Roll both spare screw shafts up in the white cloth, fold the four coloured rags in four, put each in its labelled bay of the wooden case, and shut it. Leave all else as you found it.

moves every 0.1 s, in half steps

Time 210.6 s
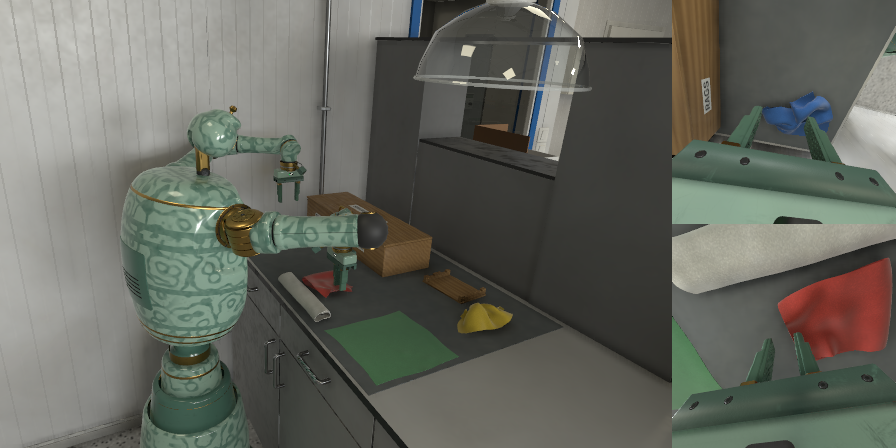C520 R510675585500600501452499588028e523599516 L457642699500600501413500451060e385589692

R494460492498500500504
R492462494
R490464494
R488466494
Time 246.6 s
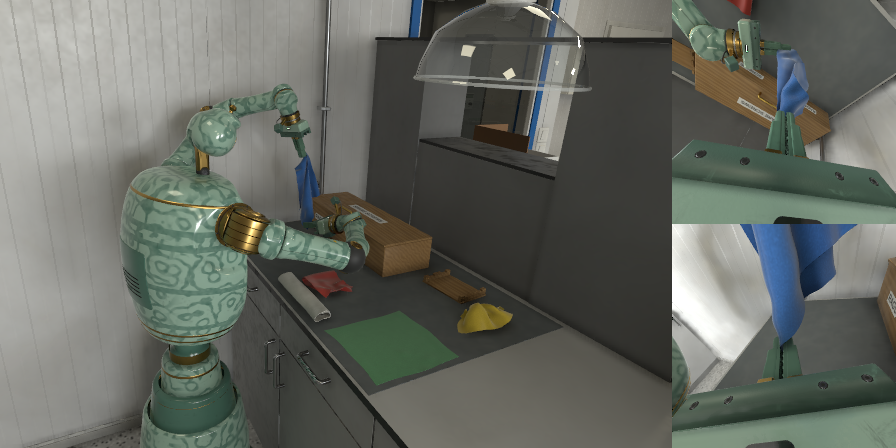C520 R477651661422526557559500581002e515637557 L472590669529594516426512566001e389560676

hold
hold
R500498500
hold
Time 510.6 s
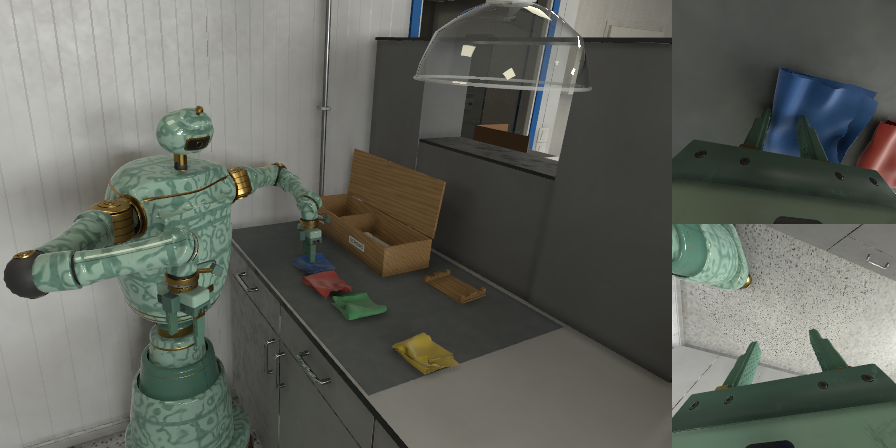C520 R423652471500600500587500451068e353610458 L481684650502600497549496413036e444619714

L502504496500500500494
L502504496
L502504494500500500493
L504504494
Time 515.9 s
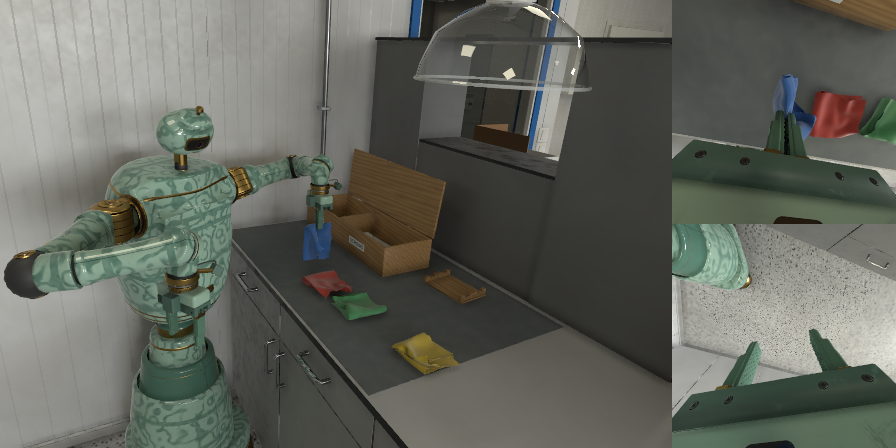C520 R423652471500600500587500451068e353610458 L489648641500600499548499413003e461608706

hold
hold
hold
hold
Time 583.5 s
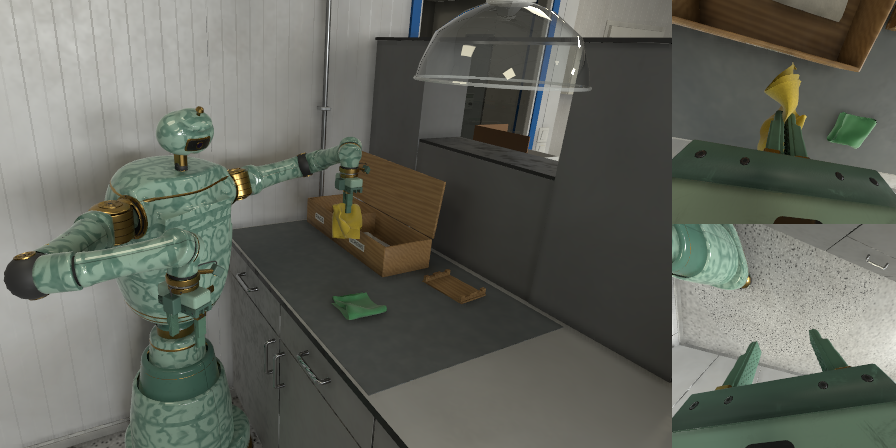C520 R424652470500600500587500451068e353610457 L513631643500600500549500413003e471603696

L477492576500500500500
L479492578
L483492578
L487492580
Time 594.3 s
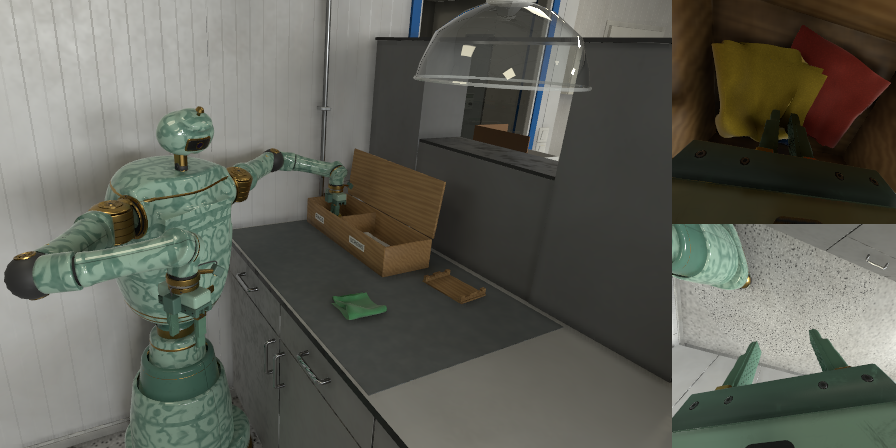C520 R424652470500600500587500451068e353610457 L504675741500600500549500413013e439605716

L470506476
L470504476
L472502478498500500504
L476502482
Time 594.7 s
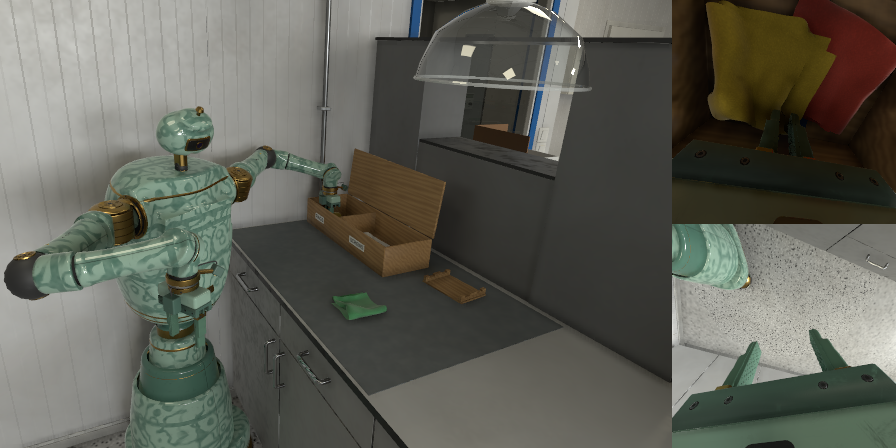C520 R424652470500600500587500451068e353610457 L498676736500600500549500413013e431602717

L482502486
L490500492
L494500496
hold
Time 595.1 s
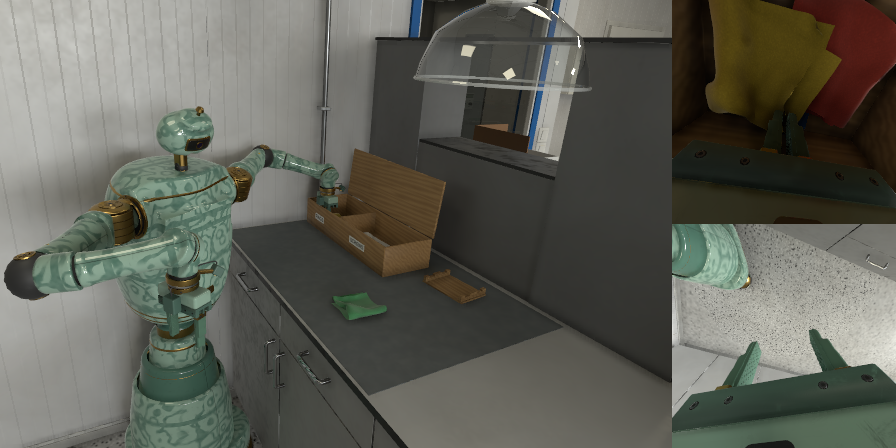C520 R424652470500600500587500451068e353610457 L496676734500600500549500413007e428602718

hold
hold
L500488500
L500476500500500500504
L500464498
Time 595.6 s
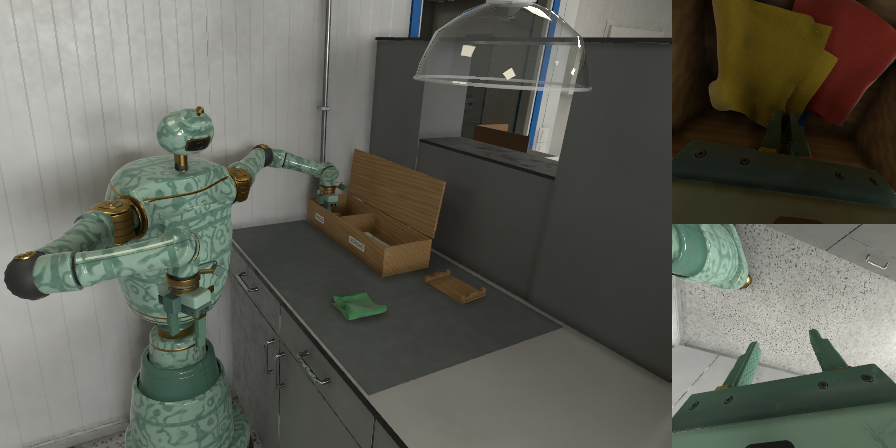C520 R424652470500600500587500451068e353610457 L496674734500600500549500413011e428601718

L500458498500500500506e494492500
L504450500e496488498
L506446502500500500507e502486498
L510446506
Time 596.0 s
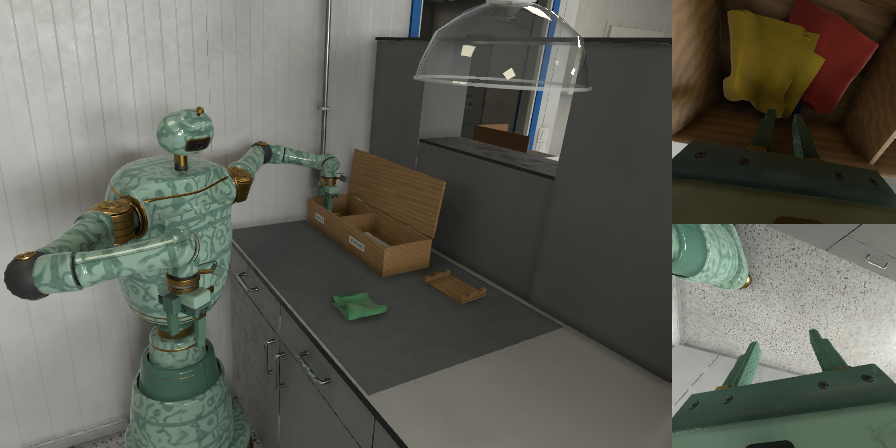C520 R424652470500600500587500451068e353610457 L497664734500600500549500413024e427598717

L514446508500500500507
L518450508
L520452508500500500509
L522452510
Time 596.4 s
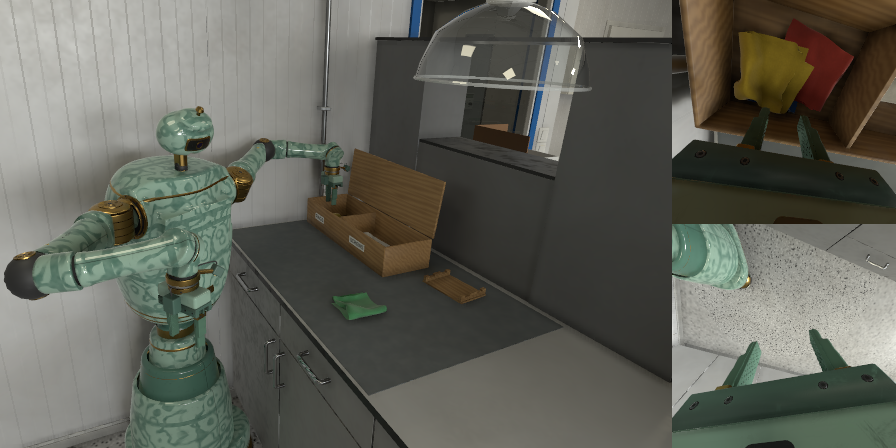C520 R424652470500600500587500451068e353610457 L500654736500600500549500413040e431594716

L524454512500500500507
L524462510
L524468510500500500503
L518476508
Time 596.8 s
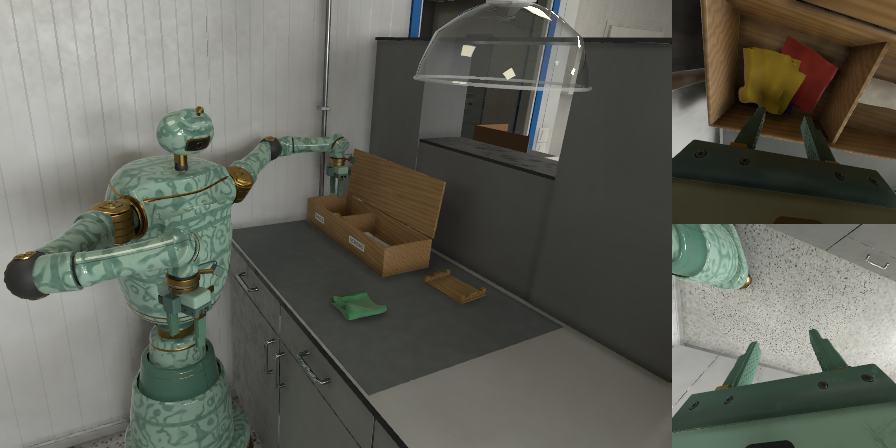C520 R424652470500600500587500451068e353610457 L506644738500600500549500413050e437592714

L512486506
L506494504
L502498502
hold
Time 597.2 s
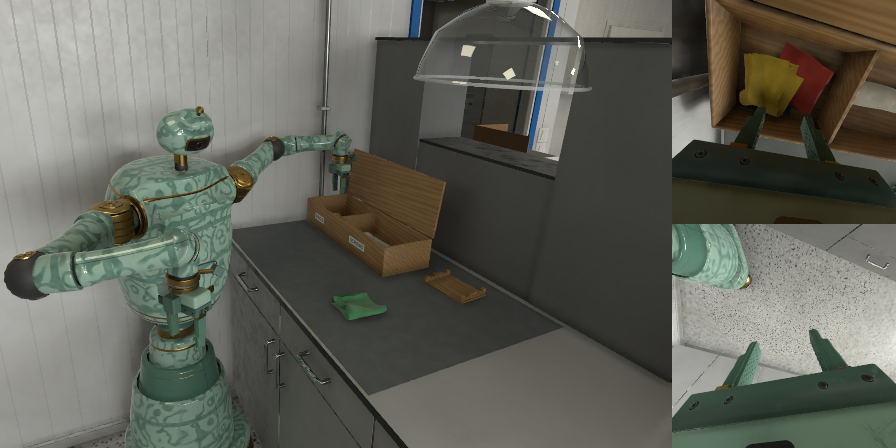C520 R424652470500600500587500451068e353610457 L507642739500600500549500413050e440592713

hold
L496498480e488502504
L494496458e480504508
L491494438e472496506
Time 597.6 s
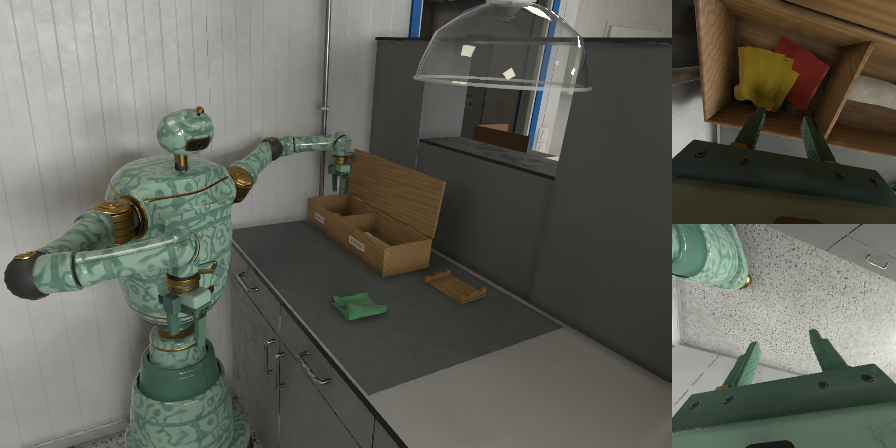C520 R424652470500600500587500451068e353610457 L507642733500600500549500413050e437593714

L491494422500500500503e476496506
L493496408
L493496402
L495496398
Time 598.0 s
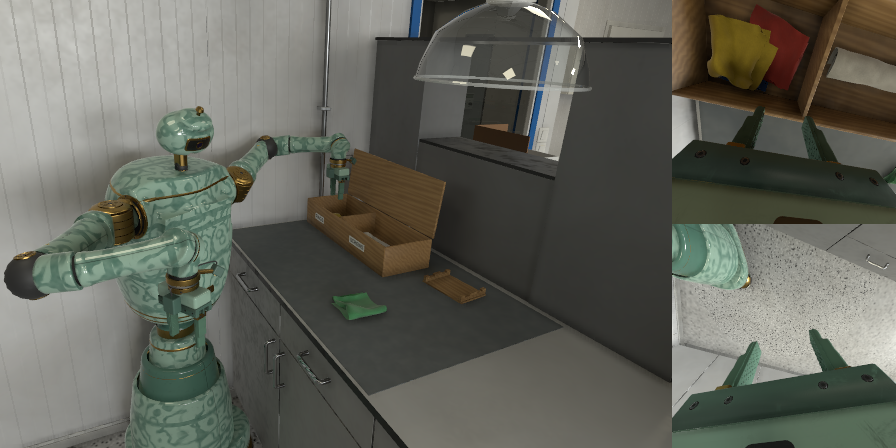C520 R424652470500600500587500451068e353610457 L505641713500600501549501413053e433592715

L497498398
L499500398
L503500400
L505500400e540522494
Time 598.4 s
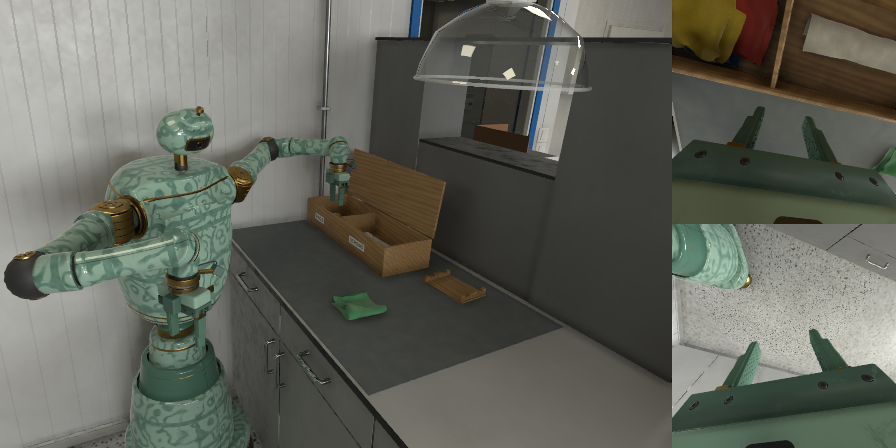C520 R424652470500600500587500451068e354610457 L505641692500600501549501413053e436593715

L507502400498500502503
L511504398
L511506398
L513508400498502500500
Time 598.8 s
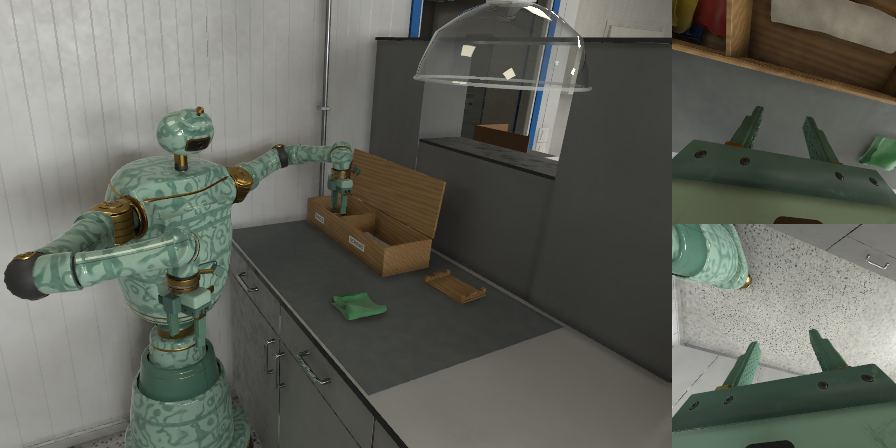C520 R424652470500600500587500451068e354610457 L507641670500600501549501413056e448599712

L513508398
L515510398
L515512398
L517512400e579552435
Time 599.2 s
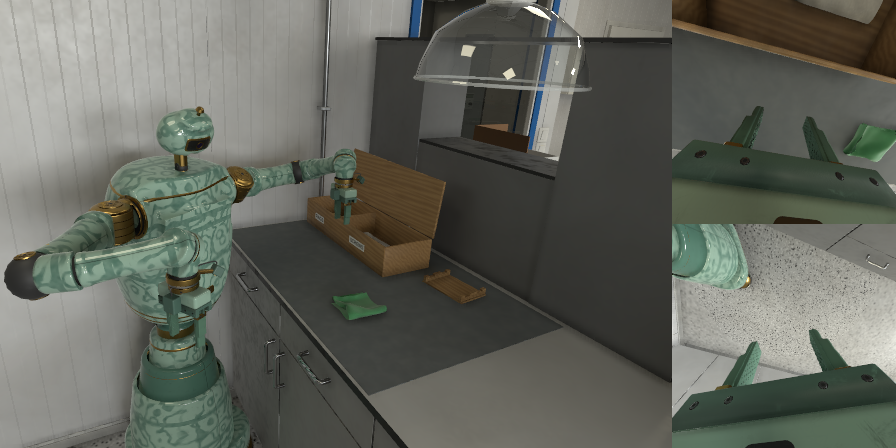C520 R424652470500600500587500451068e353610457 L510644648500600500548500412056e465612702

L517512402e567524437
L517512402e561510435
L517514402498502500500e557504431
L519514402e551496431
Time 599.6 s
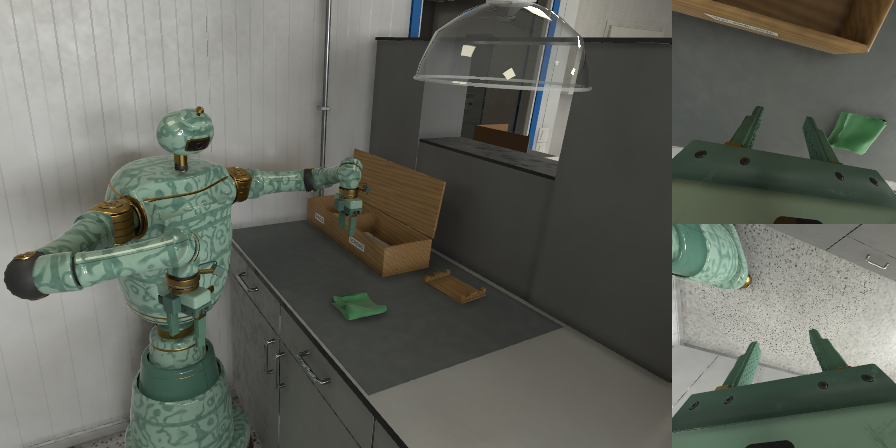C520 R424652470500600500587500451068e353610457 L514647627500600501547501412056e479616688

L519514402498500500503e547490429
L519514402e543488426
L521516404500502500500e539496420
L521518404e535500414
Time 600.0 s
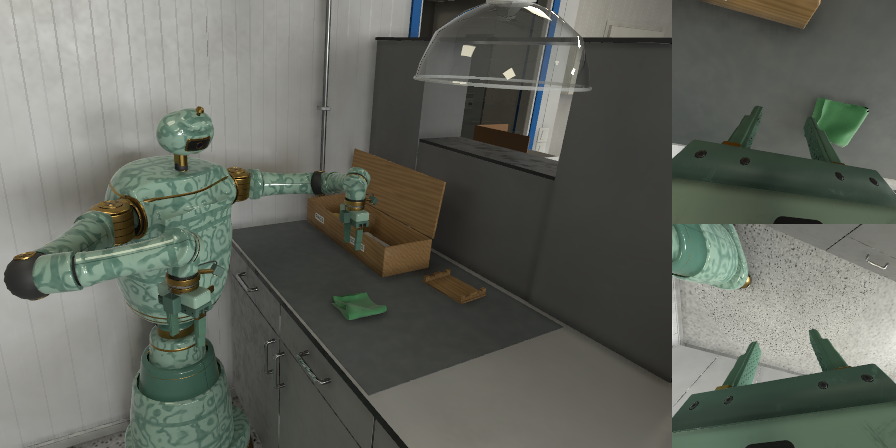C520 R424652470500600500587500451068e353610457 L519650606499600501547502412059e489614671

L521520402e529498414
L523522404
L523526404498502500503
L523530406
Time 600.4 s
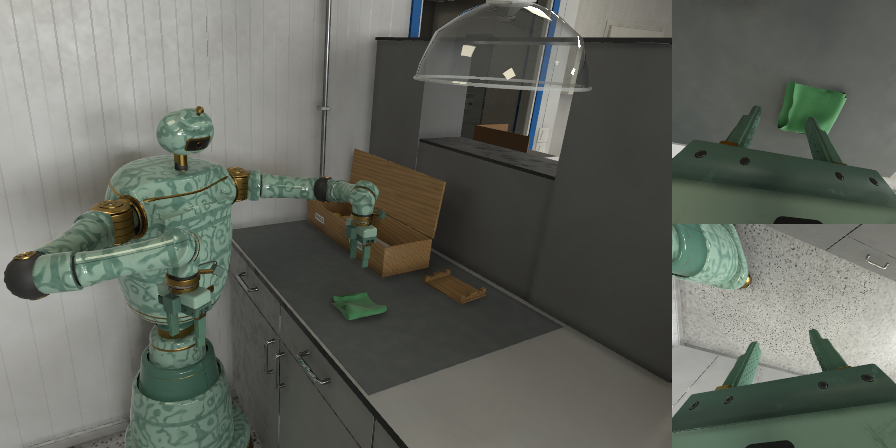C520 R424652470500600500587500451068e353610457 L524655584499600502546502411062e494614651

L521532410500500500500
L519536414500500500500
L519542418500502500500
L517546432500502500500
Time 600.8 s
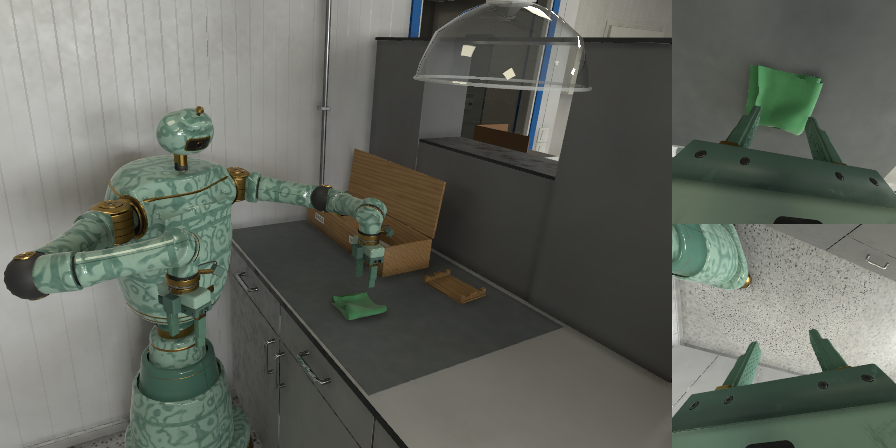C520 R424652470500600500587500451068e353610457 L528662566498600503545503411062e494616630

L513548446500502500500e487508430
L510540462500502500500
L506526476
L502516490
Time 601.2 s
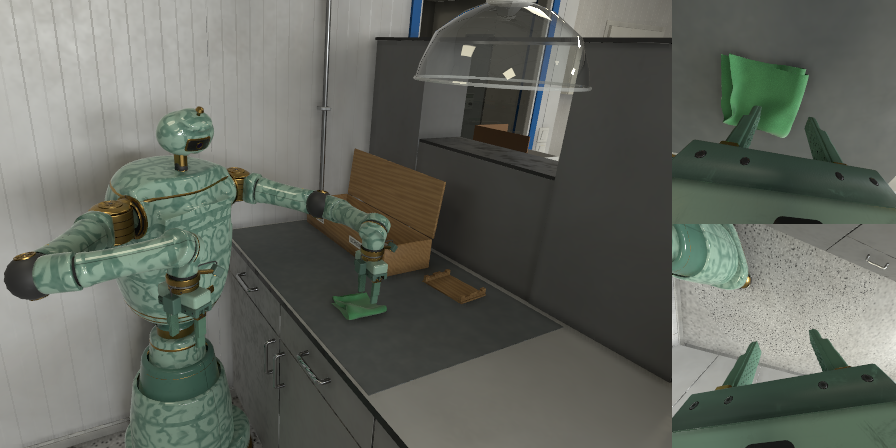C520 R424652470500600500587500451068e354610457 L530669558498600504545504411062e491617617

hold
hold
L500500500
hold
hold
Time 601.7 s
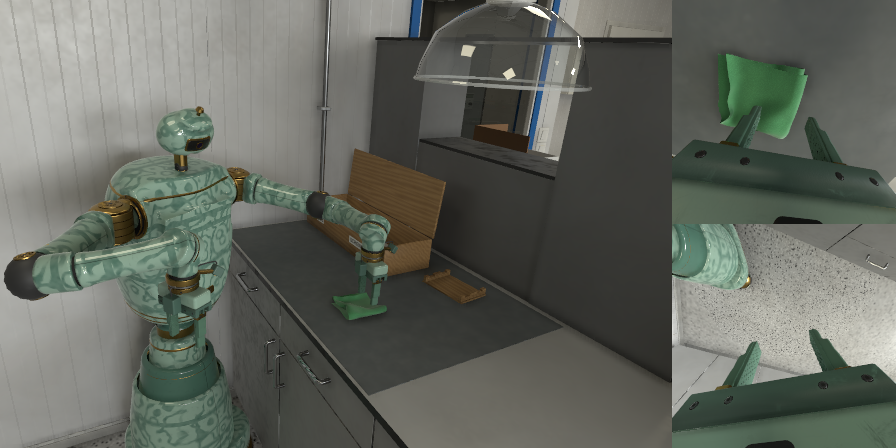C520 R424652470500600500587500451068e353610457 L530670558498600503545504411062e491618617

L500506502
L498512502
L498520500
L500526500500502500500
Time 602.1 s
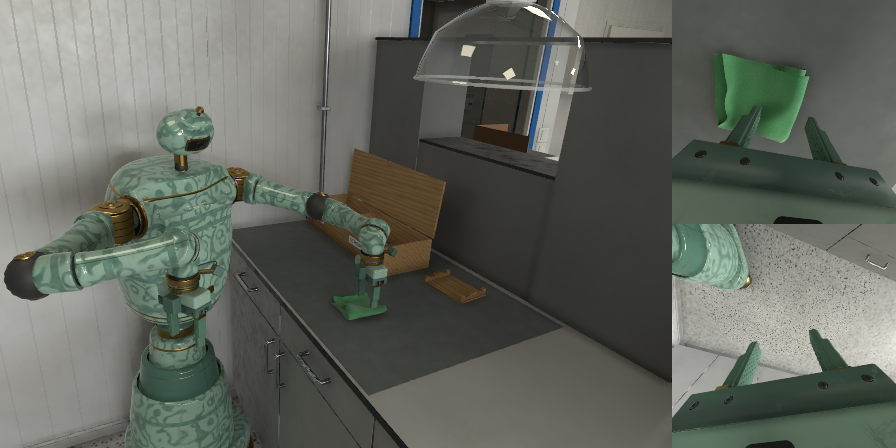C520 R424652470500600500587500451068e353610457 L530673558498600503544504410062e491619617

L500530500
L498530500
L498530500500500498500
L498524500
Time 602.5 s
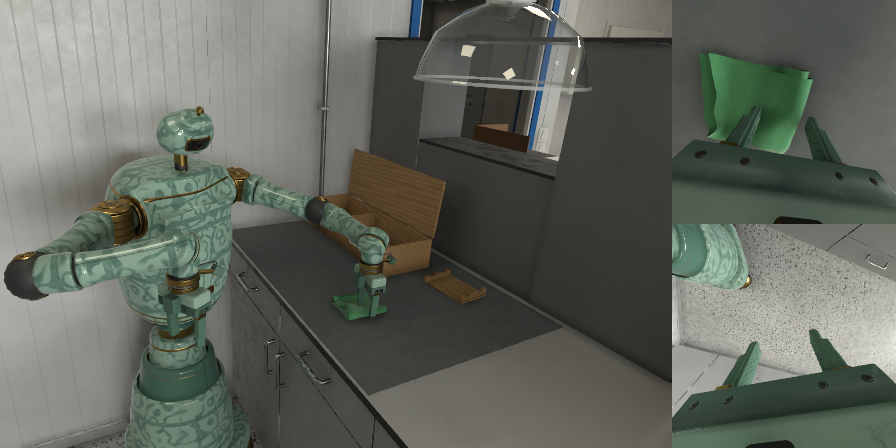C520 R424652470500600500587500451068e353610457 L530680558498600503544504410062e490623616

L498516500
L498512500
hold
hold
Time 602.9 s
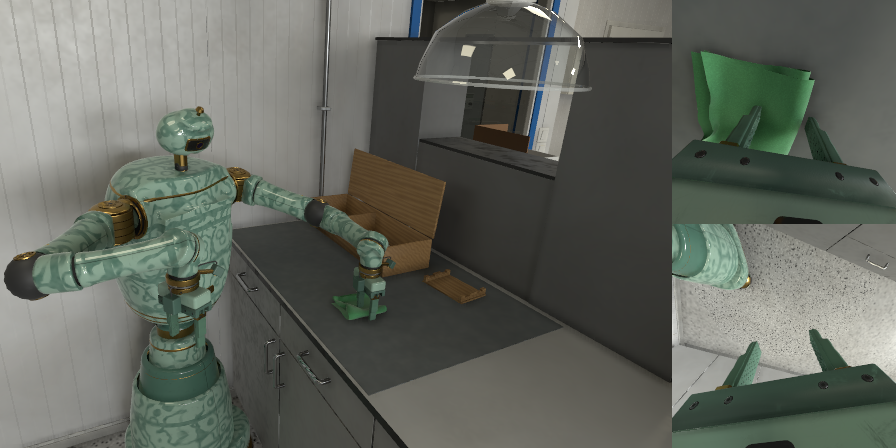C520 R424652470500600500587500451068e353610457 L529682558499600503544504410062e489624616

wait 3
L500502502
L500504502
L500506502
L500506500
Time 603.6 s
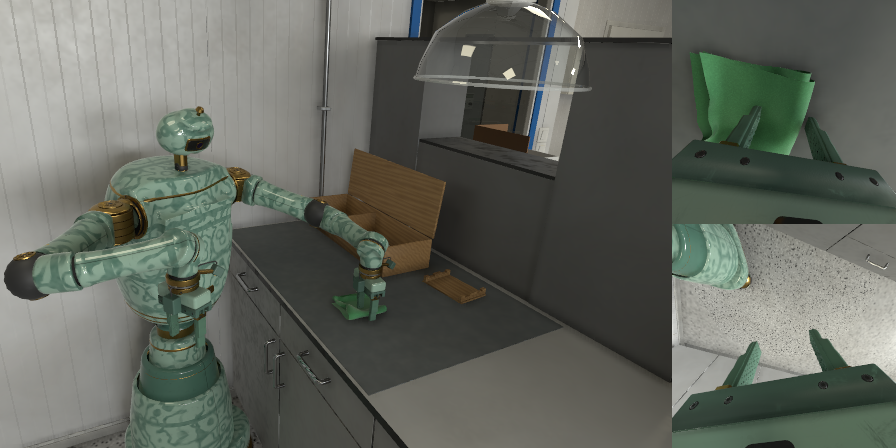C520 R424652470500600500587500451068e353610457 L530683558499600503544504410062e489625616

L498506500
L498508500
hold
hold
L498506500
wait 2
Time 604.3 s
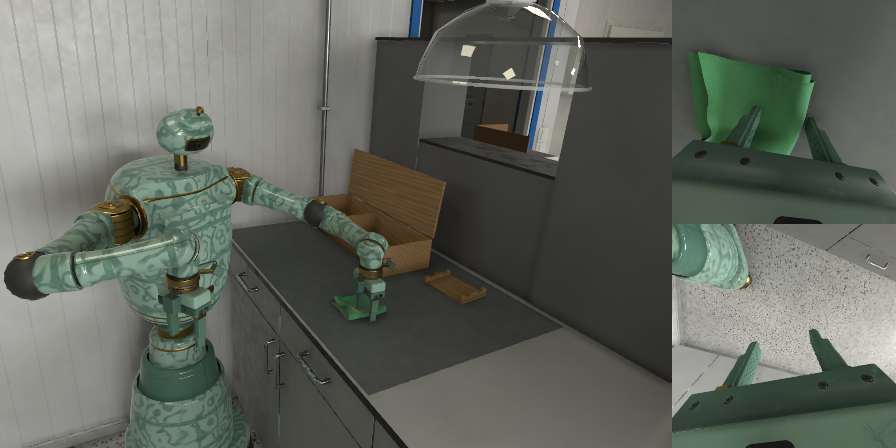C520 R424652470500600500587500451068e354610457 L530683558499600503544503410062e489625616

hold
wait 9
L498506502500500502493
L498506504
L496506506500500500492
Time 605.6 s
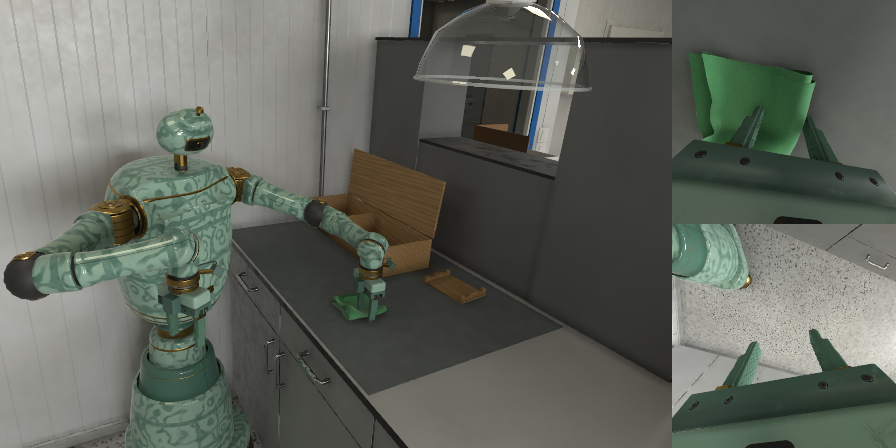C520 R424652470500600500587500451068e353610457 L529683558498600503544504410050e489625616

L496506508
L496506508500500500492
L496506508
L496506506500500500495
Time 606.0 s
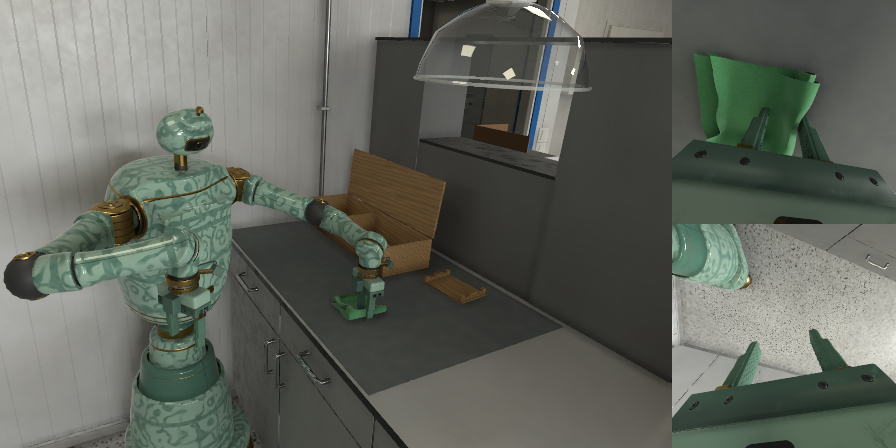C520 R424652470500600500587500451068e353610457 L529683560499600503544504410036e490625618

L496506508
L496506508500500500493
L496506508
L496506508500500500494
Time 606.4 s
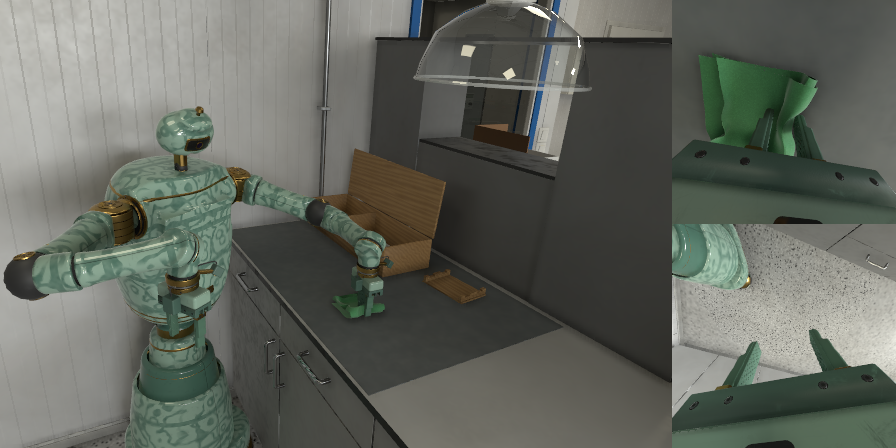C520 R424652470500600500587500451068e353610457 L528683561499600503544504410024e491626620

L494506510
L494506510500500502492
L496508510
L496508508
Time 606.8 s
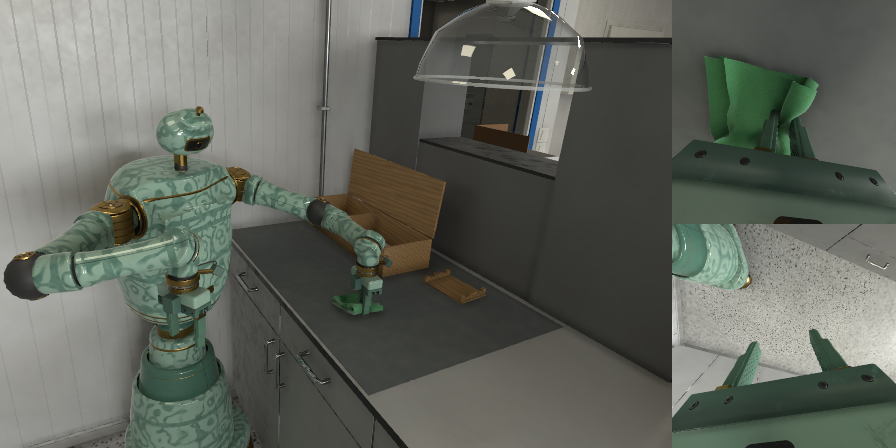C520 R424652470500600500587500451068e353610457 L528683562499600503544503410016e491626622

hold
hold
hold
L498508504502500500492
L498508504502500500492
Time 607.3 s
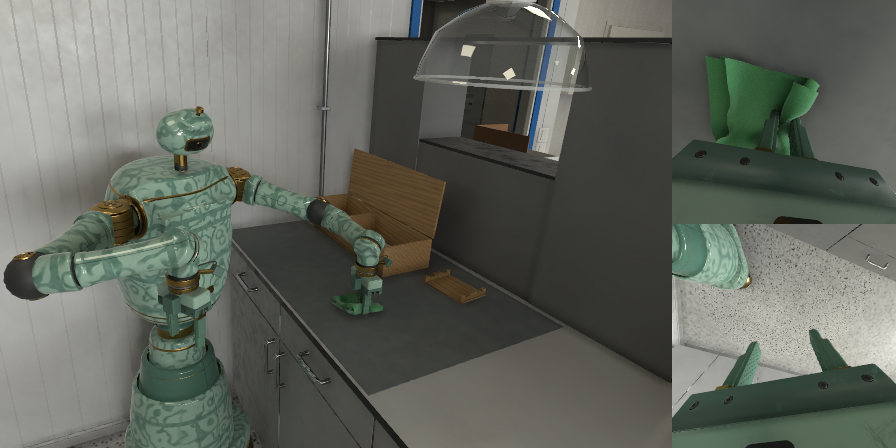C520 R424652470500600500587500451068e353610457 L527683562499600503544503410009e491626623

L498508504500500500495
L498508504500500502495
hold
hold
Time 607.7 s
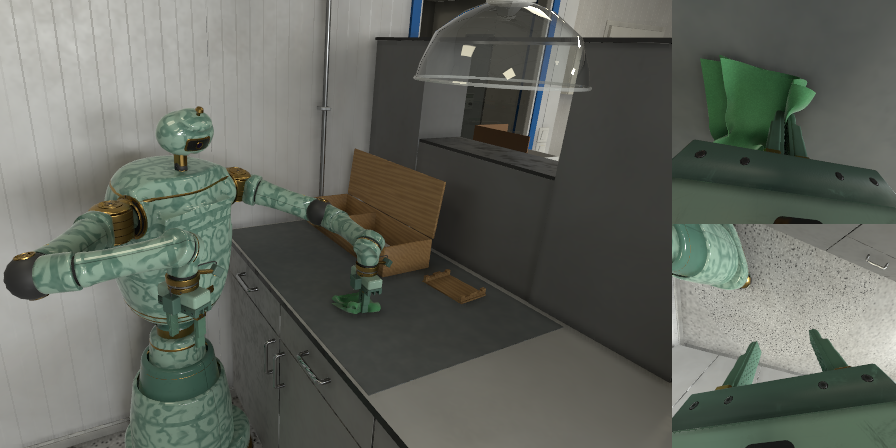C520 R424652470500600500587500451068e353610457 L528683562499600503544503410003e491626623

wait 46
L498492504498500500500
L496484508
L494470510498498498500
L492458510498498498500
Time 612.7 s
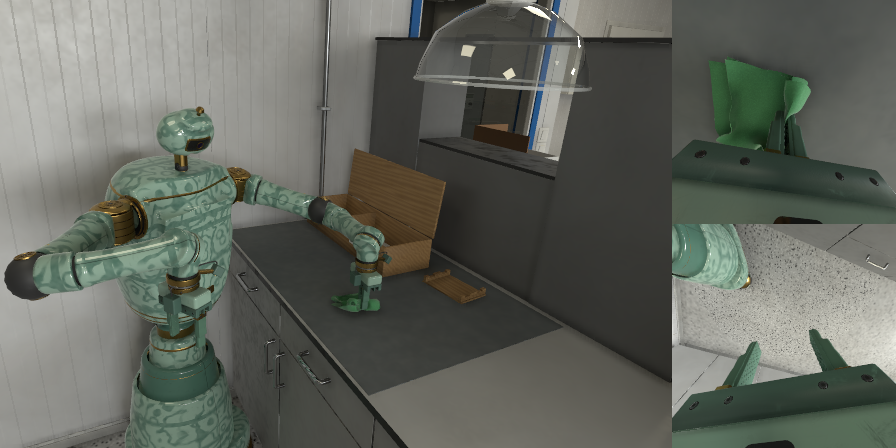C520 R424652470500600500587500451068e354610457 L527681563499600502544502410003e492625626

L492450514
L490446518
L490448524
L488448526
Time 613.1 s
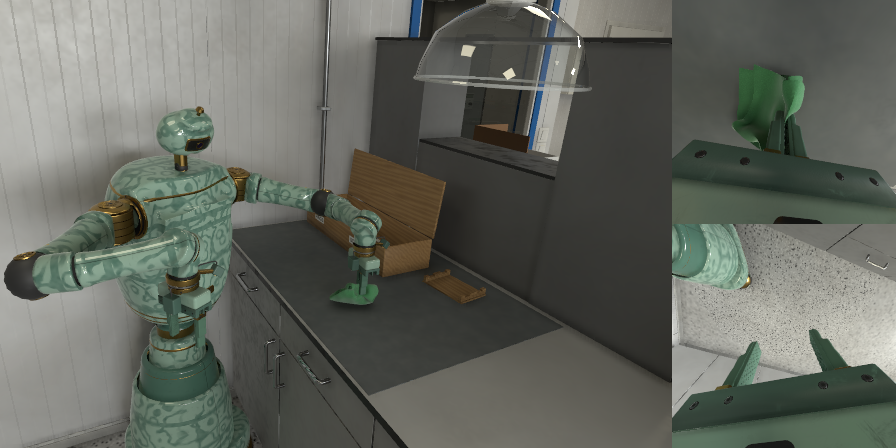C520 R424652470500600500587500451068e353610457 L525669567500600501544501410003e494619632

L488450528
L488452530
L490452534498498500500
L490452538
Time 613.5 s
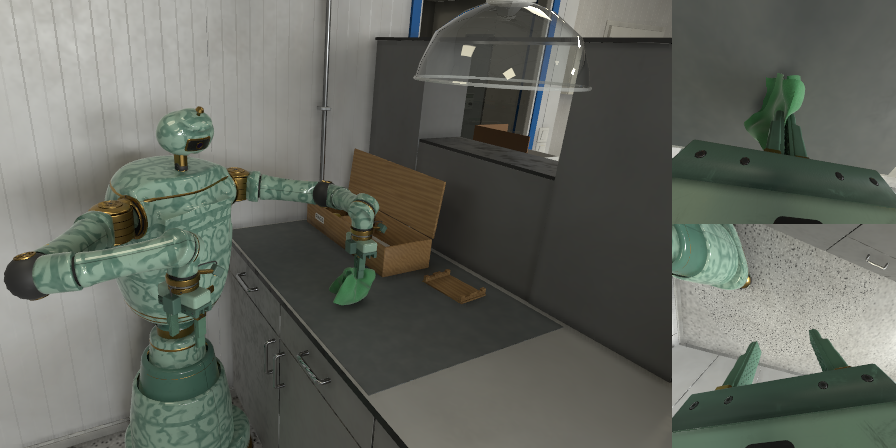C520 R424652470500600500587500451068e353610457 L523659574500600500545500411003e495614640

L492456540500498502500
L494460542502498502500
L492462544
L492464544500498500500
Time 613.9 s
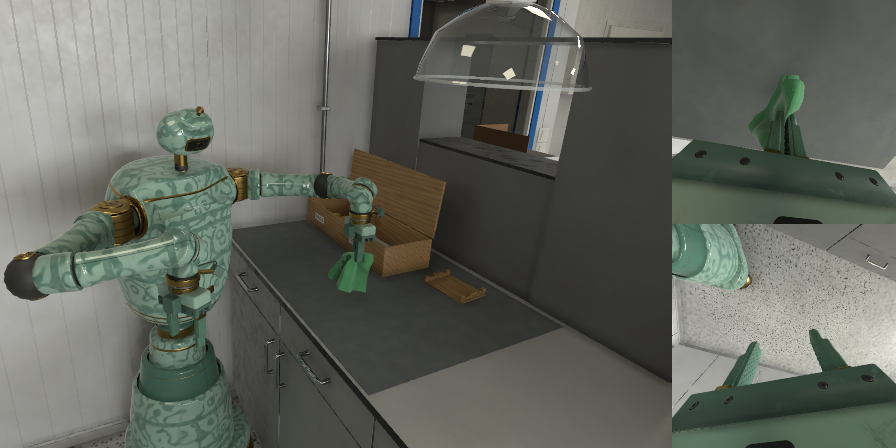C520 R424652470500600500587500451068e353610457 L521650583500600501546501411003e494609648

L492470546
L493472548500498500500
L491476548
L491476550
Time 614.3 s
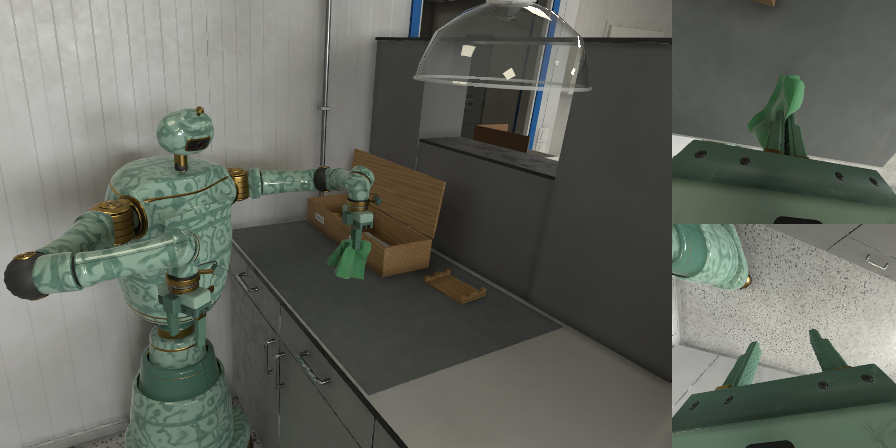C520 R424652470500600500587500451068e353610457 L520644593500600500547500412003e493606658

L491476550
L493478552500498502500
L493480554
L493482556
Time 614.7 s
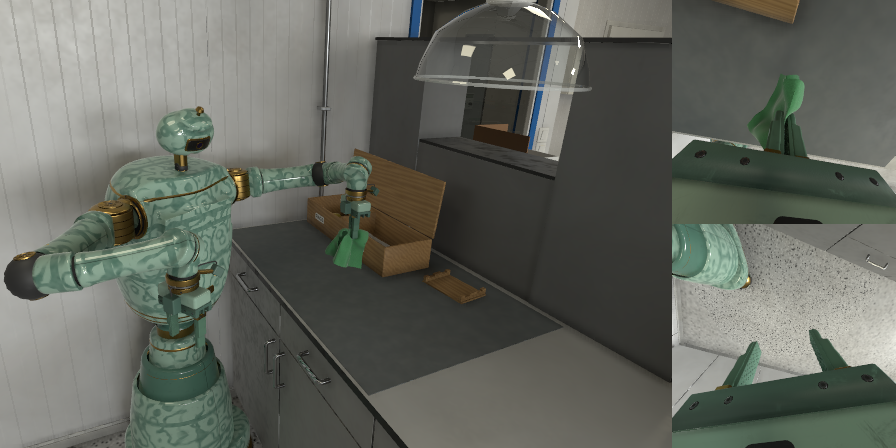C520 R424652470500600500587500451068e353610457 L518640602500600500548500412003e490604668

L491484556
L491486558502498500500
L493490552
L494492544
